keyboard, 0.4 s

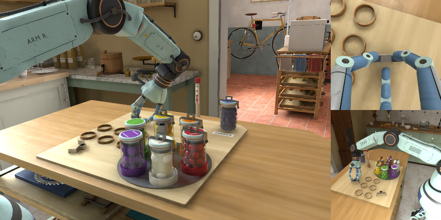R -110 319 961, -56 82 14, 60 29 75, 32, tips 0 -24 146, 21 11 147, -21 12 147. Base. Camera 366, -1 30 95, 100 4 0

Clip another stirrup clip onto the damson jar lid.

> a1 r4 w1 k3 q1 l14
